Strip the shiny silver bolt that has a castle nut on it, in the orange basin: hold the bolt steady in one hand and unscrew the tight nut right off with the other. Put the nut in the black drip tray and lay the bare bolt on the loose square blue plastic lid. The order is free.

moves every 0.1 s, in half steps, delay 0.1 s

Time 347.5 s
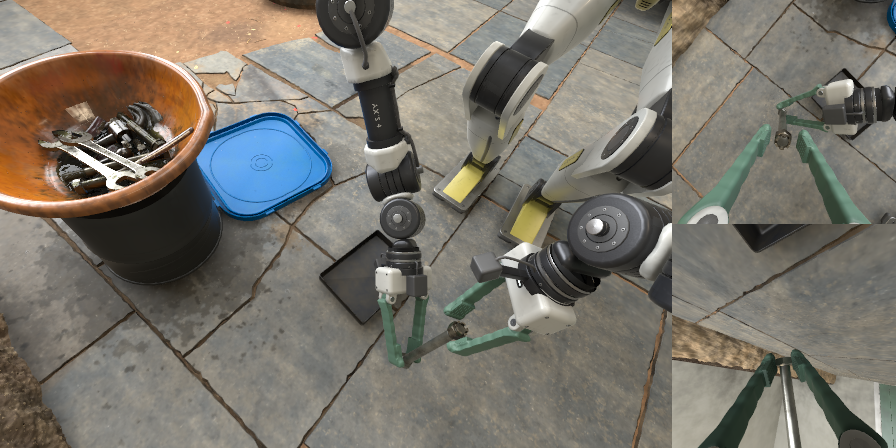C557 R544661281505554416591533526023e513559383 L555626285469595492514514598040e644542252

hold
hold
hold
hold
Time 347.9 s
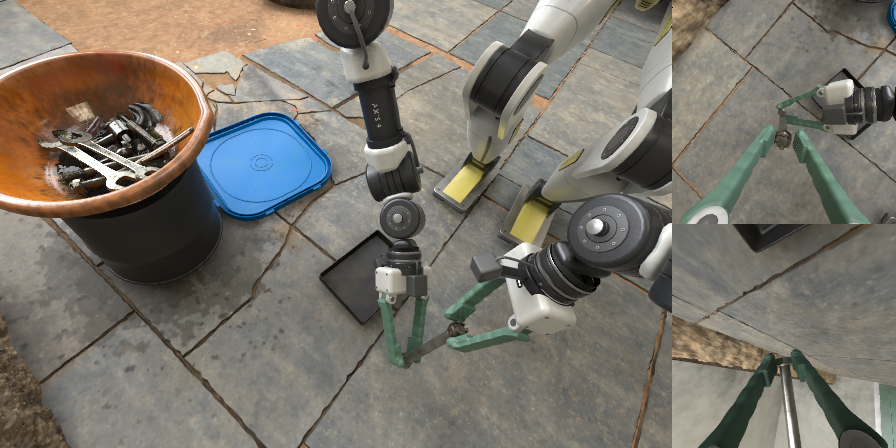C557 R544661281505554416591533526023e513559383 L555626285469595491514514598023e644542252

hold
hold
hold
hold
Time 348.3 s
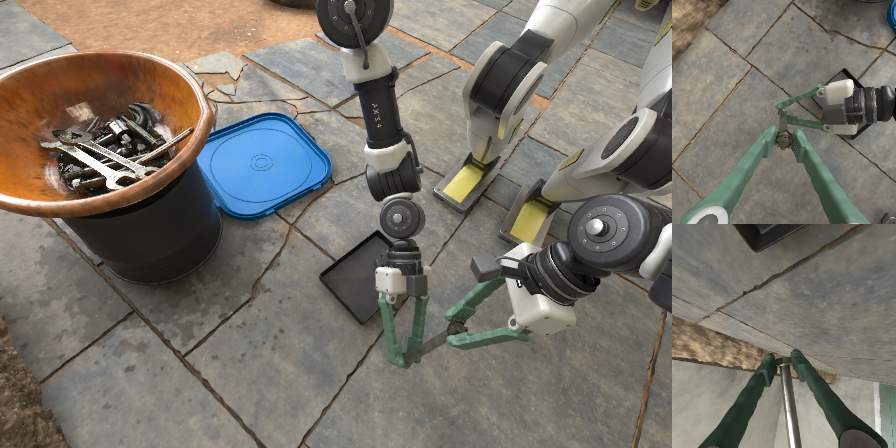C557 R544661281505554416591533526023e513559383 L555626285469595492514513598022e644542252

hold
L500500500508480502500
L500500500518448505500
L500500500526420507500
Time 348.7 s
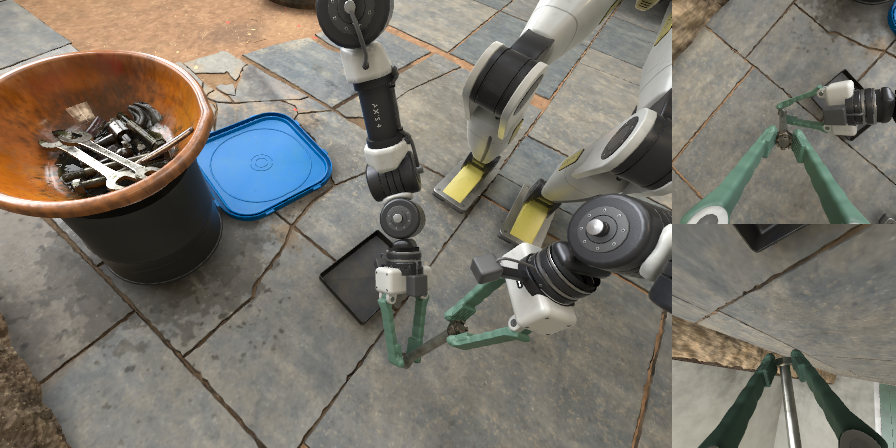C557 R544661281505554416591533526023e512559383 L555626285469595492504510599022e646544254

L501500503532402508500
L502500501535394510500
L500500500535392510500
L500500500536394508500e527548576
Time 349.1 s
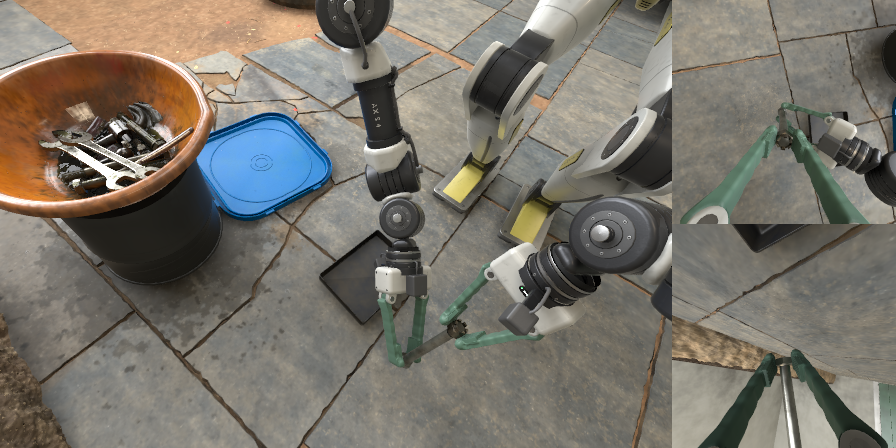C557 R544661281505554416591533526023e512559383 L555626285468594492437486577022e652553265

L500500500536394508500
L502500501534392509500
L502500501534392509500
L500500500536392508500
